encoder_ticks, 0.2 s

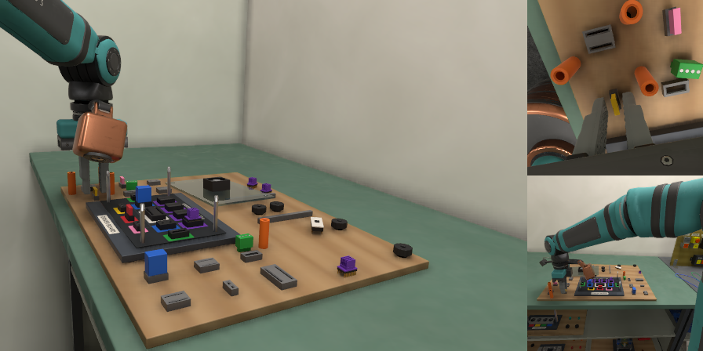R joints -67 3 109 0 67 139, 300 556 37, 0 0 -100, 95 31 0, 18. Camera 411 -262 256, 24 94 -23, 97 -23 5
1289,2086,3291,2046,2815,3625,18

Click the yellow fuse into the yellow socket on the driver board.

1287,2084,3292,2043,2812,3633,0
